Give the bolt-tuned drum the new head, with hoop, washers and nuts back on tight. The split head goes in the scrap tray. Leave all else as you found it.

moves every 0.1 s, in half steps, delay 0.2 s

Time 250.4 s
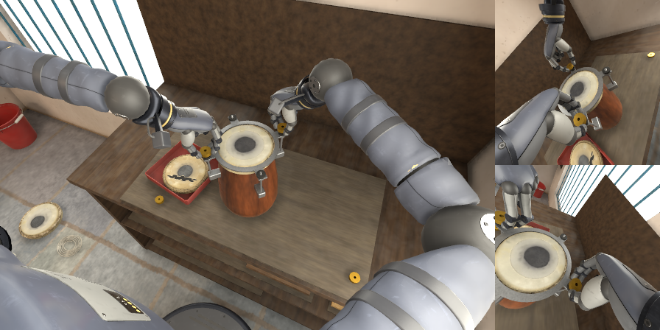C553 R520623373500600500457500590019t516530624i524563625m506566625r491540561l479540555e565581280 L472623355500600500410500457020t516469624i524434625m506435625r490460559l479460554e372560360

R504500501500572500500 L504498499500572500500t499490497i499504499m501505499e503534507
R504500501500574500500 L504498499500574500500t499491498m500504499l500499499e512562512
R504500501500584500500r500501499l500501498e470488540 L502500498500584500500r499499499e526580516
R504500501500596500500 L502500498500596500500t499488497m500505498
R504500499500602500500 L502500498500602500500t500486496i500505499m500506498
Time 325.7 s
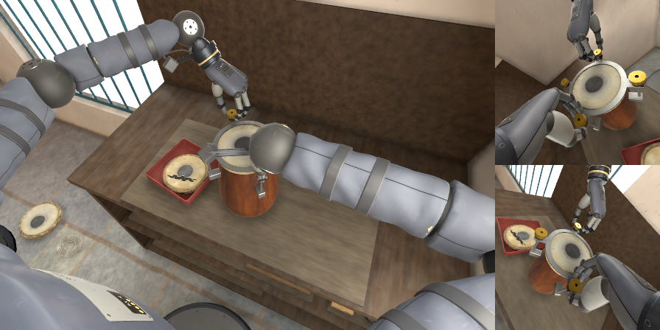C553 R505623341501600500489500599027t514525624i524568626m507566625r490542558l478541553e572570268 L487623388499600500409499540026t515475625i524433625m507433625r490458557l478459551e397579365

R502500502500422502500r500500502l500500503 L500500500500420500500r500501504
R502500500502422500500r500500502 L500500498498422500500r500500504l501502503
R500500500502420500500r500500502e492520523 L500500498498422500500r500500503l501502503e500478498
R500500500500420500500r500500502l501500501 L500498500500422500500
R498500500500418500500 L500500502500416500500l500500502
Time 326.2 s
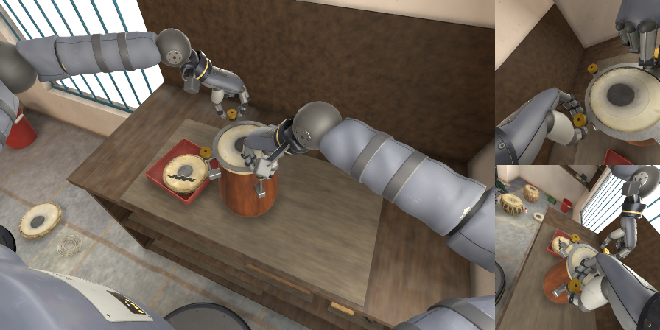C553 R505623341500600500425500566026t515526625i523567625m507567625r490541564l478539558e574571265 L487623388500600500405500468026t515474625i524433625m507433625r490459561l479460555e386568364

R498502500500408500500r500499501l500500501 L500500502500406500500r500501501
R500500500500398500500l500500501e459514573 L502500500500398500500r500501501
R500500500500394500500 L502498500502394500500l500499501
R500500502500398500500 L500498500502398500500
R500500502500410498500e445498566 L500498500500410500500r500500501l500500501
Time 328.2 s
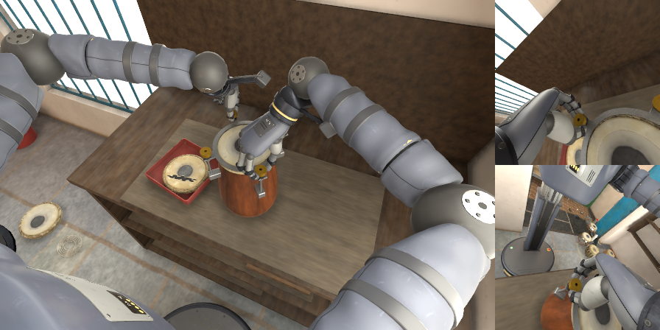C553 R505623341500600499406500465020t515530624i524564625m506565625r491540563l479539557e561577286 L487623388500600500483500401019t515470624i524436625m506436625r490460563l479461556e404564364

R498500500502596500500r500500497l500500498 L500500500498596498500r500500497l500500498
R498498500502588500500r500500497l500500498 L500498500498588498500e460506498
R500498500500582502500e517460458 L500498500500582500500t500483495r500499497l500499498
R500500500500578502500r499501498l500501498 L500498500502578500500
R500500500502576500500 L500498500500576498500
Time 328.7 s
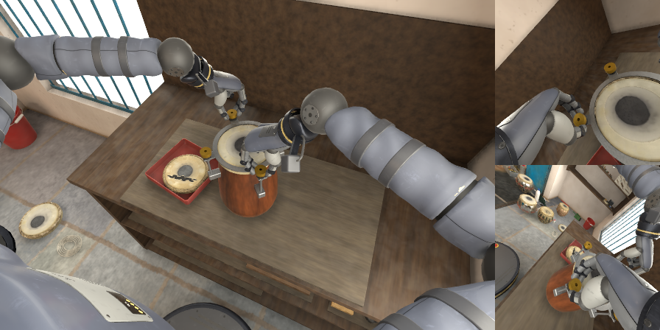C553 R505623341501600500413501549020t515530624i524564625m506565625r491540559l479540554e572573268 L487623388500600499414499448019t515470624i524436625m505436625r491460559l479460553e387566364

R498500500500574500500 L500498500500576498500r499499499l500499499e515558506
R498500500500578500500r500501498l500501499e497506508 L500500500500580500500
R500500502500584500500e497540520 L500500500500584500500
R502500500500590502500 L500500500500590500500t500483495r500499499
R500500500500598500500t504517495r500502499l500501499 L500500500500596500500
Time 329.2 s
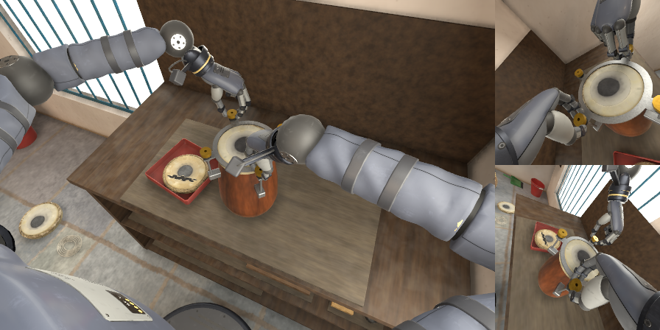C553 R505623340500600500465500594020t514530624i524563625m506565625r490541557l478541552e574566264 L487623388500600500401500516019t515470624i524436625m505436625r490458557l478459552e390577365

R500500502500598500500 L500500498500598500500
R500500502500588500500 L500500498502588500500
R500498500500568500500e461482559 L500498498502568500500
R500498500500536498500 L500498498502536502500
L500498498502512502500
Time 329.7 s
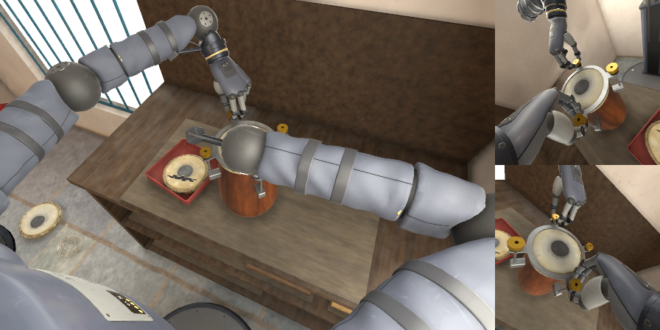C553 R505623341499600500544500590020t515530624i524564625m506565625r490543556l478542551e567570278 L487623389501600499444501583019t515470625i524436625m505436625r490458556l478459551e413580363

R502498502498502500500
Lt499482494
hold
Rt502511497i499496499m500495498 Lt500489497i499504499m500505498
R500500500500498500500t500502500i500499500m500499500 L500498498500496502500t501498500i500501500m500501500
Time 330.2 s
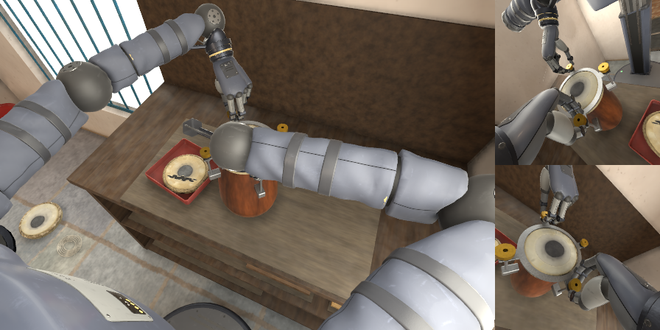C553 R505623341500600500552500585020t515530624i524563625m506565625r490543556l478542551e564568282 L487623388501600500453501588019t514470624i524437625m505436625r490458556l478459551e420579361

R500500500500492500500t500499500i500501500m500501500 L500498498500492500500t501501500i500499500m500499500
R500500500500484500500t500498500i500503500m500503500 L500500500502484500500t501502500i500497500m500497500
R500500500500472500500i500502500m500502500 L498500500502472500500t501502500e459498514
R500500500500456500500 L498500500500456500500
R500500498500438500500i500499500 L498500500500438500500r500500501
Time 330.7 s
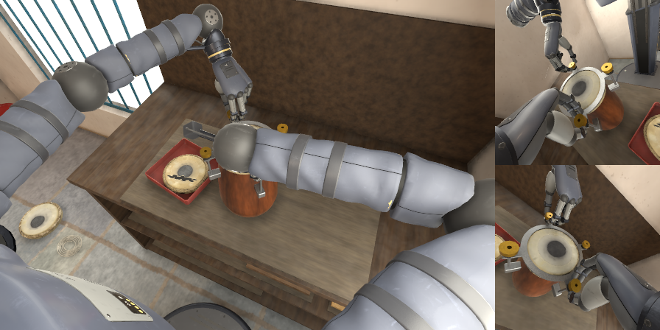C553 R505623341500600500545500589025t515527625i524565625m506567625r490543556l478542551e565568281 L487623388500600500445500584024t514474625i524434625m505434625r490458556l478459551e418579362

R500500498500418502500e537504433 L500500500500418500500r500502503l500501504
R502500498500406502500 L500500500500406500500r500503503
R502498500500408500500e522490449 L498498500500408498500m501500500r500501505l500501502e415480499
R500498500500414500500 L498498500500414498500t500499499r500500504l501502503
R500498500500418502500 L500498500498418498500r500501503l501501504
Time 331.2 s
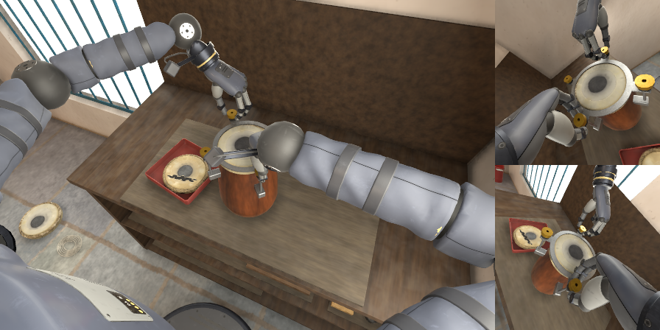C553 R505623341500600499479501598025t515526625i524566625m506567625r490543556l478542551e572569267 L487624388499600500405499531026t515474625i524433625m505433625r490460559l478460555e397579365

R500500500502420502500 L502500500498420498500r500500502
R502500502502420502500e496516514 L502500500500420500500r500500502l500500502
R502500500500420500500 L500500498500420500500r500500502l500500501
R500500500500420500500 L500498498500420500500r500500502
R498500500500414500500e479526547 L500500500498414500500
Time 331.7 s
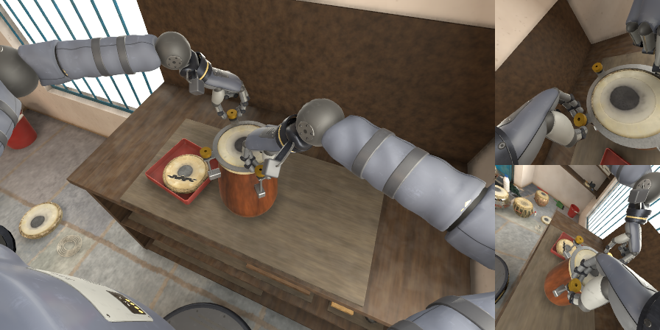C553 R505623341500600500419500558025t515526625i524566625m506567625r490543556l478542551e574570265 L487623388500600500409500458025t515473624i524433625m506433625r490460564l479461559e386571364

R500500500500406500500 L502500502500404500500
R500500500500398500500e456514574 L502500502500398500500
R500500500500396500500 L502498500500398500500
R500500500500404500500 L500498500500404500500
R498500500500418500500e450496561 L500500498500416500500
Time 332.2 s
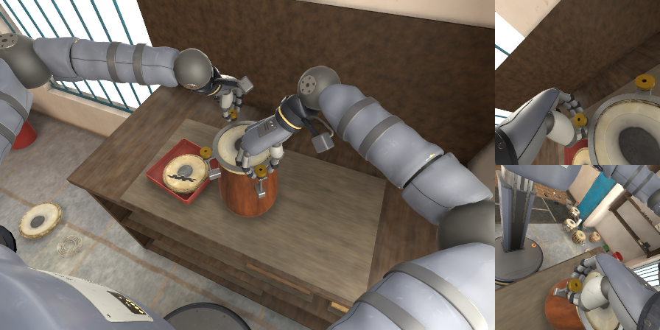C553 R505623341500600500402500478025t515526625i524565625m506567625r490543556l478542551e566576279 L487623388500600500470500405026t515473624i524433625m506433625r490460565l479461559e396566364

R498500500500444500500t500499500 L500500498500442502500
R500500500500474498500 L500500498500474502500
hold
hold
Rt500502500i500501501m500499500r500499503l500499502 Lm500501500
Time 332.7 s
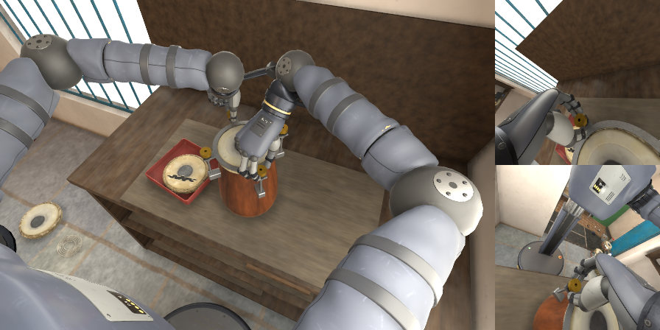C553 R505623341500600500426499432026t515526625i524565625m506567625r490543556l478542551e556576292 L487623388500600501521501402026t515474624i524433625m506433625r490460565l479461559e412566363

R500500500500504500500t500506500i500497501m500495500r500497510l501497509 L500502500500502500500t500496500i500504500m500505500
R500500500500508500500t500506500i500496500 L500500500500506500500
R500500500500514500500t500501500i500493500m500495500 L498500500500514500500t500501500i500504500m500505500
R500500500500522500500t501505499i499496499m500498499 L498500500500524500500t500498500i500501500m500501500
R500500500500538500500t502512497i498494498m500496498r500501499l500500498 L500500500500540500500t500491498i499504499m500504498r500499499l500500499e465494505
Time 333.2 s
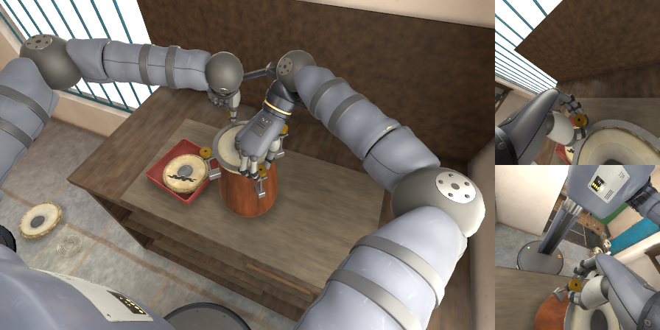C553 R505623341500600500424500435022t514528625i524564626m506564626r490540565l479539559e557576291 L487623388500600501518501402022t515473624i524435625m506436626r490460565l479461559e411566363

R500500500500558500500t503520494i498492497m500494497r500500497 L502500500498556500500t501483496i499507498m499506497r500500497l501500497
R500500500502578500500i498491497m500493497l501500497e545494444 L500500500498578500500t501485496
R500500500502594500500t503520494i498490497m499492497r500500497l501501497 L500500500500594500500t501488497r500500497
R500498500500600500500t503519494r500500497 L500500498500600498500r500500497l501499498e425508501
R500498500500600500500l500500498 L500500498500600498500l500499498
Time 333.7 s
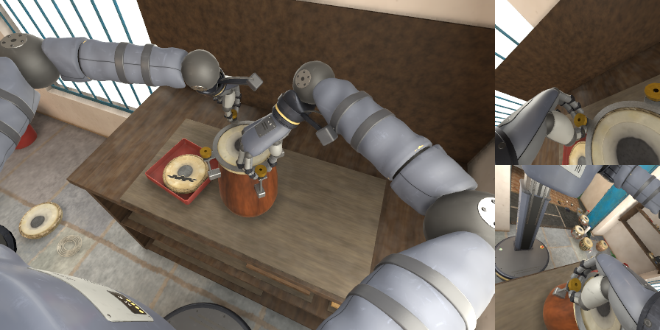C553 R505623341500600500402500481019t514529624i524564626m507563625r490540563l479539557e564576283 L487623388500600500467499405019t515471624i524436625m506437625r490460563l479461556e400566364

R500500500502592500500r500500497l500500498e529470440 L500500498500592500500t501487496i499508498m500506498r500500497l500500498e458506498
R500498500502584502500e520450450 L500500498500584500500t501485496l500500498
R500498500500580502500r500501497l500501498 L500500498500580500500t501484495i498510497m500508497r500499497l500499498
R500500500500578502500 L500500500498578498500t501485496i499509497m500507497l500499498
R498500500500576500500e501480492 L500500498498576500500t502484495i499510497m500508497e516524500
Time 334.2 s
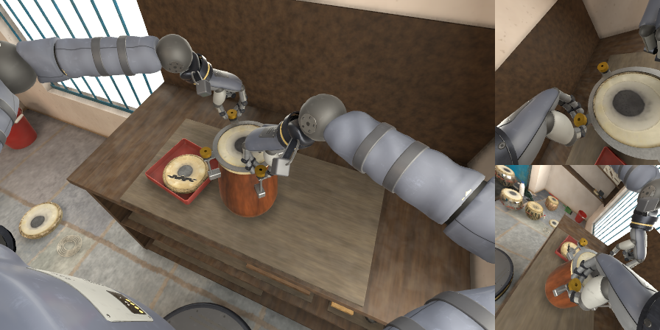C553 R505623341500600500420500560019t514530624i524564626m506563625r490540559l479540554e573569266 L487623388499600500408500461019t515471624i524436626m506437625r490460559l479460553e386569364

R498500500500578500500r499501499l500501498e501516504 L500500498500580500500r499499499l500499499
R500500500500584500500e494546523 L500500498502586500500l500499499
R500500500500592500500 L500500498500592500500t501486496i498508498m500506498
R500500500500600500500i499489497r500501499 L498500498500598500500t501487497i498507498m501505498r500499499
R500500500500600500500 L498500498500598500500t501488497
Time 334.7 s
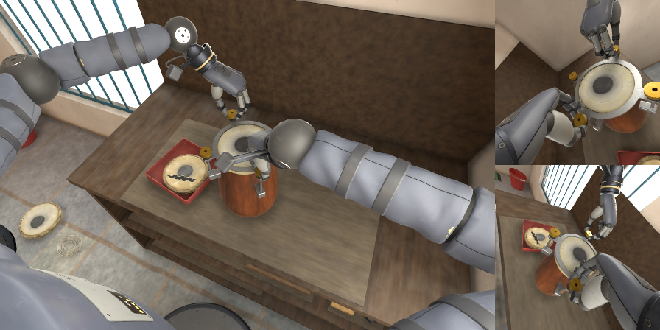C553 R505623341500600500481500598019t514530624i524564626m506563625r490542557l478542551e573568265 L487624389500600500406500533019t515471624i524436625m506438625r490458557l478458551e393576365

R500500500500590498500 L498500498500590500500t501486496i499508497r500498499
R500498500500572498500 L498500498500570500500t502484495i499509497m500507497
R500498500498540498500 L498498498502538500500t502483495
hold
L496498499502502502500t502482495
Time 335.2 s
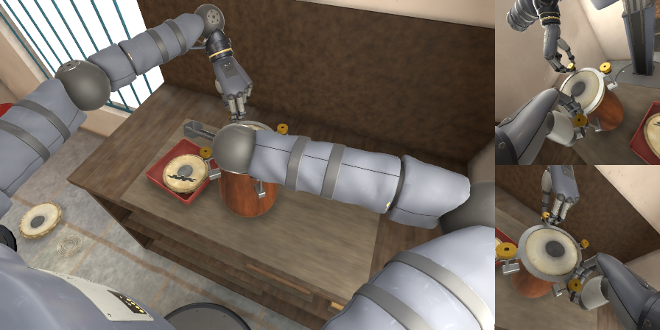C553 R505623341500600501553499585019t513529624i525563626m506563625r490542556l478542551e565569281 L488624388501600499453501588019t514472624i523437625m507438625r490457556l478458551e419578362

hold
hold
R500500500500498500500t503513497i498493498m500496498 L498498500502496502500t502488497i499505499m500504499
R500500500500494500500t501503500i500498500m500499500 L498498500502492500500t500497500i500501500m500501500e485494506
R500498500500486500500t500499500i500501500m500501500 L498498500502486500500t500501500i500499500m500499500e472492508
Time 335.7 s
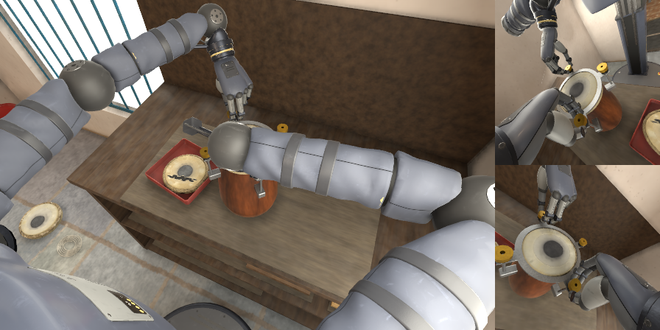C553 R505623341500600500555500584019t514529624i525563626m506563625r490542556l478542551e563569283 L487624388500600499456501590019t514472624i523437625m507438625r490457556l478458551e422578361

R500500500500478500500t500498500i500503500m500503500 L498500500502476500500t500502500i500498500m500498500
R498500500500462500500t500497500i500504500m500504500 L498500500500460502500i500498500
R498500498498442500500i500503500 L496500499500442500500i500498500
R500500498498420500500e539500433 L498500502502420500500i500499500
R500500498500406502500t500501500i500501500r500500503l500499504 L498500502502406500500e393490510
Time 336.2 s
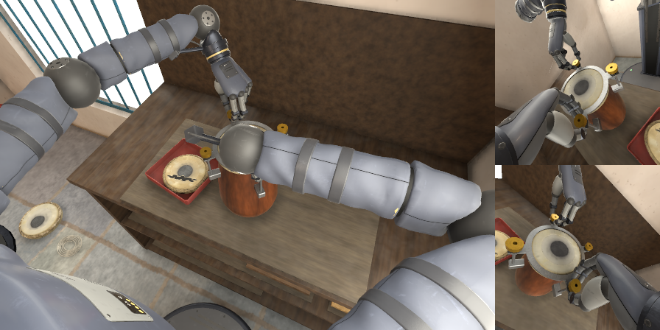C553 R505623341500600500534500594026t514525625i525567626m506566625r490542556l478542551e566570279 L487623388500600499436500577025t513475625i523435625m507435625r490457556l478458551e414578363

R500498500502406502500t501501499i499501499r500499504l500499503e525494443 L498498500500406498500m500500499
R500498500502414502500i499500499m501500500r500498507l501498506 L500498500500412498500m500501499
R500500500500420500500r500500504l500500503 L500498502500418498500e452456497
R502500500500422500500t501500500r500500504l500500503 L500500502500422498500
R502500500500424502500r500500502l500500502 L500500500500424498500
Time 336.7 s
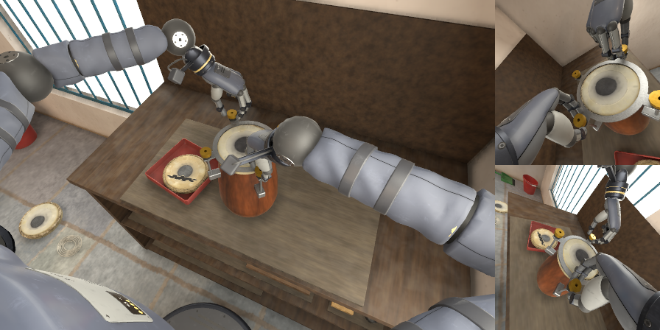C553 R505623340500600500457500590027t514526624i524568625m506567625r490541562l478540556e574569264 L487624388499600500400499507025t514474624i523434625m507434625r490457556l478458551e391574365

R500500500500424502500r500500502e493516519 L498500498500424500500m500501499
R500500500502424500500r500500502 L500498500500424500500e508486499
R498500500502424500500r500499501l501500501 L500500500500424500500e514522504
R498500500500414500500r500499501 L500500502498414500500
R498500502500402500500 L500500502498402500500m500502500
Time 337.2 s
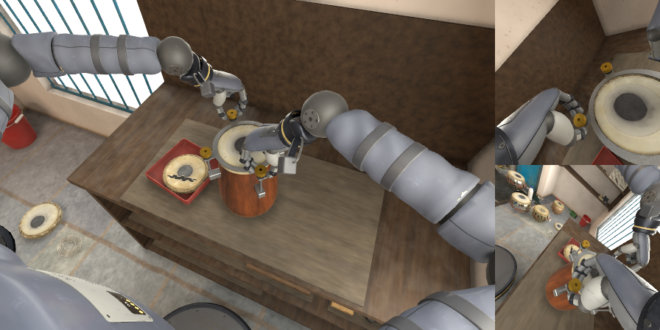C553 R505623341500600500409500542027t515526624i524567625m507567625r490541565l478540558e573573267 L487623388500600500418500442025t514474624i523434625m507434624r490457556l478458551e387564364

R500500500500396500500l500499501e451514580 L500500500500396500500
R500500500500396500500 L500500498502394500500
R500500500500404498500e445496570 L500498500502404500500e588494491
R500500500500418498500 L500500498500418502500e577488487
R500498500500448498500 L500500498500448502500
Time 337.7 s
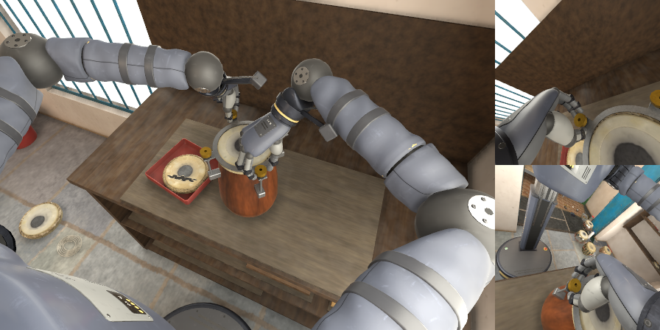C553 R505623341499600500410499456027t515526624i524567625m507567625r490540566l479539560e563578284 L487623388501600500494500400025t514474624i524434625m507435625r490457556l478458551e402566364

Lm499500500
L500500498500496500500
hold
R500500500500500500500
Lm501500500
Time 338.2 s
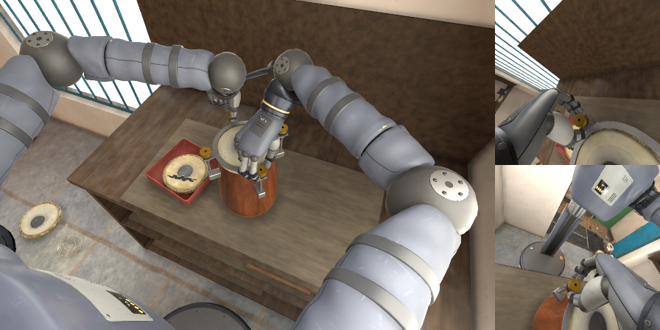C553 R505623341500600500428500430027t515526624i524567625m507567625r490540566l479539560e555577292 L487623388500600501525501403025t514474624i524434625m506435625r490457556l478458551e413565363

Rt500502500i500498500m500497500 Lt501497500i500502500m500501501r500503508l501502506
R500500498500502500500t500505500i500496500m500495500 L500498500500504500500t501494500i500505500m500504501r500503510l501503509
R500500498500506500500m500495500 L500498500500506500500
R500500500500512500500t500499500i500496500m500499500 L500500500500512500500t501498499i500501499m500501499
R500500500500520500500i500496500 L500500498500520500500t501491497i499504498m500503497r500500499l500499499
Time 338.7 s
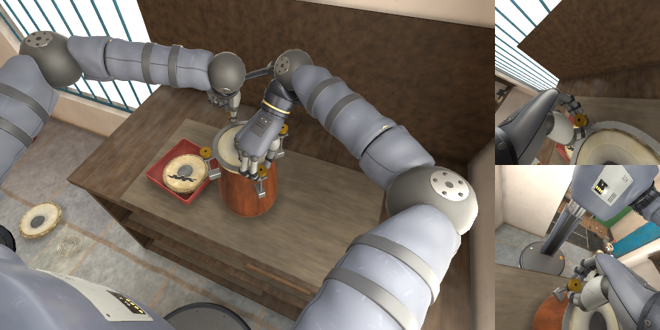C553 R505623341500600500428500431023t515527625i524565625m507564626r490540566l479539560e556577292 L487623388500600501523501403022t514472625i524435626m506436626r490460564l479461558e413565363

R500500500500536500500t500506499i500499500m500496499 L500500498500536500500t501484496i499507498m500506497r500500497l500500497
R500500500500552500500t501513497i499496498m499493497r500500498l500501498 L500498500500552500500t501483495i499509498m500508497l501500497e455490505
R500502500500574500500t501518495i498494497m499490496r500500497l501500497e545498444 L500498500498574500500r500500497l501500497
R500502500502592500500t501514496i499494498m499491496l501501497 L500500500498592500500t501484495r500500497
R500500500502600500500m500492497r500500497l501501497 L500500500500600498500i498509497l500500498
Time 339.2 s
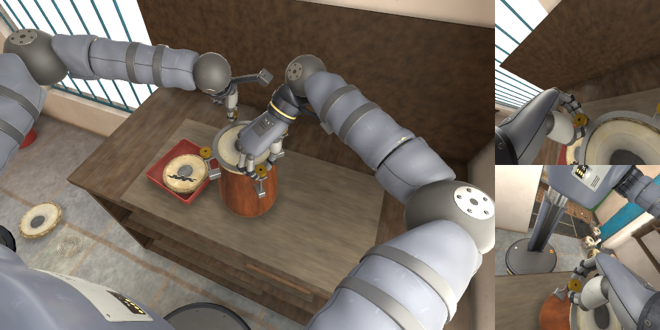C553 R505623341500600499409500458020t515528624i524563625m506564626r490540565l478539559e560578287 L487624388500600500491500400019t515470624i524435625m506437625r490460563l479461557e406564364

R500500500500600500500t501514496m500491497r500500497e541480427 L500500498500600498500r500500497l500500498e435512500
R500500500500594500500t501516495i499493498m500490496l500500498 L500500500500594500500e452500497
R500500500500584502500t501517495r500500497l500500498e522460451 L500500500500584500500r500499497l500499498
R500500500500578502500l500500498 L500498498500578500500
R500500500500576500500r500501497l500501498 L500500498498576500500
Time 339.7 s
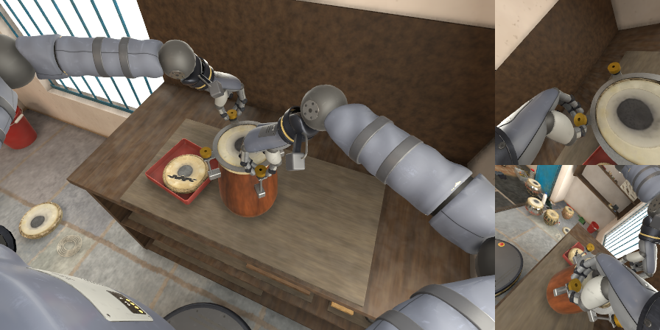C553 R505623341501600500409501542019t515529624i524563625m507564625r490540561l479540555e572574269 L487624388500600500418500443019t515470624i524435625m506437625r490460559l479461554e388565364

R500500500500576500500 L500500498500576498500t500484495r500499499l500499499
R500500500500576500500e501488496 L500498498500578498500e524564502
R500500500500580500500r500501499l500501498e498524512 L500500498500582500500
R500500500500586500500e494540527 L500500498500586500500r499499499l500499499
R502500500500594500500 L500500498502592500500
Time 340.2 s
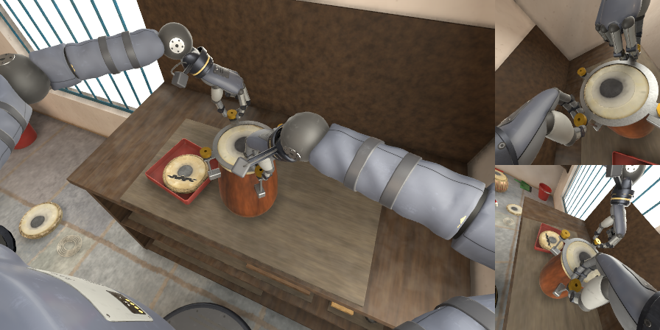C553 R505623341500600500457501590019t515529624i524562625m507564625r490541557l478541552e574566264 L487624388500600500400500509019t514470624i524435625m506437625r490458557l478459552e388575365

R500500500500600500500r499501499 L500500498502598500500
R500500500502594500500 L498500498500594500500
R500500500502582500500e455480568 L500500498500582502500
R500500498500552500500 L500498498502552502500e572482481
L498498498
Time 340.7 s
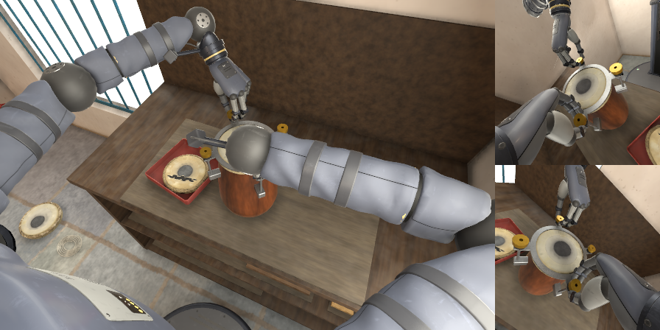C553 R505623341499600501538500592019t515529624i524562625m507564625r490542556l478542551e568571276 L487624388501600499439501579019t513470624i523436625m506437625r489458556l478458551e411580364

R500500500498504500500 L498498500502504500500
hold
hold
R500500498500498500500t502515496i499495499m499492497r500501500 L498498500500498502500t502485496i499506498m500506498
R500500498500494500500t501506499i499498500m500496499 L498498500500494502500t501494498i500503499m500502499
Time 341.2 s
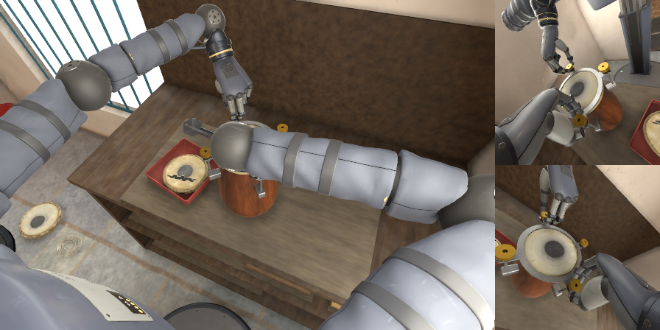C553 R505623341500600500553500585019t515529624i524562625m507564625r490542556l478542551e564568282 L487624388501600500453501588019t513471624i523436625m506437625r489458556l478458551e420578361

R500500500500486500500t500499500i500501500m500501500r500499500 L498498500500486500500t500501500i500499500m500499500
R500500500500476500500t499498500i500502500m500502500r500499500 L498498500502476500500t500502500i500498500m500498500
R500500498500462500500t499498500m500503500 L498498500502460500500t500502500
R500500498500444500500 L500500500500444500500e427504515
R500500500500422500500i500501500e536504437 L500500500500424500500
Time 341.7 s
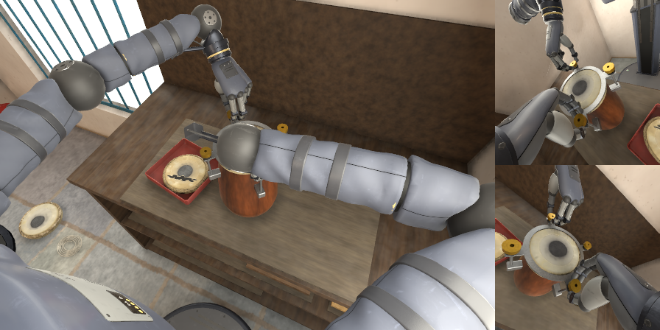C553 R505623341500600500540500591024t515526625i524564625m506565625r490542556l478542551e565568280 L487623388500600500441500581023t513473624i524434625m506435625r489458556l478458551e416579362

R500500500500408500500 L500498500500408500500
R500498498500408500500e525490445 L500498500500406498500
R498498498502414502500 L500498500500412498500
R500498502502418502500e507498481 L500498500500418498500e448452496
R500500502500420502500m500501500 L500500500500420498500
